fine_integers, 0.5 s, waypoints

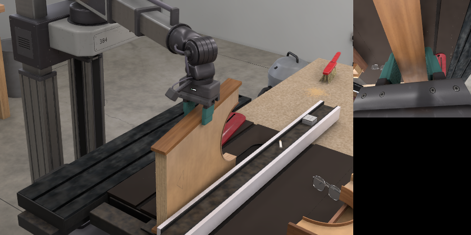R 699 -250 283, 0 0 -100, -100 -5 0, 44. Camera 1441 -1340 955, -53 71 -46, 79 61 2
69876,-24964,28301,-22783,21598,16,4429

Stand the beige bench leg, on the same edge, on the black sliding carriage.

69831,-24947,28274,-22773,21598,43,9400
